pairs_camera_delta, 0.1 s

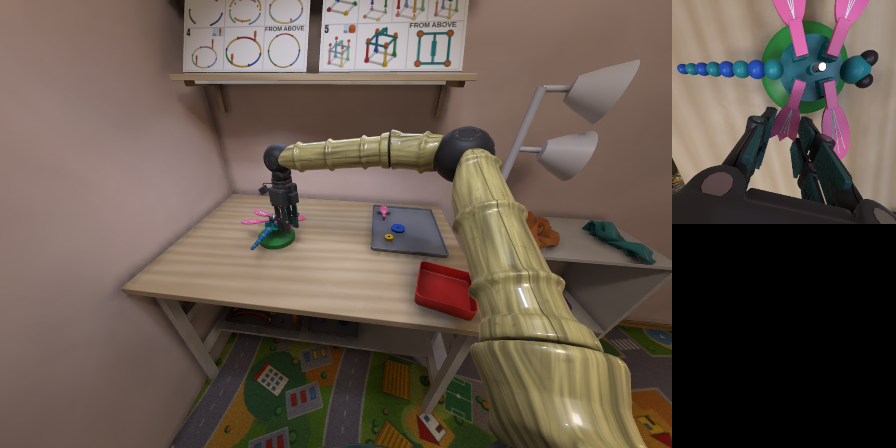R -169 2 789, 1 84 54, 52 -46 72, 30. Base. Head -19 33. Camera 531, 0 -84 -55

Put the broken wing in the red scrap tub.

position x=-1 y=-3 z=-2 rotation rx=+0.1 ry=-0.3 rz=+0.1 grip=-30 | base forward=+0 left=+0 turn_left=+0.0 | head pan=+0.1 tilt=+0.0
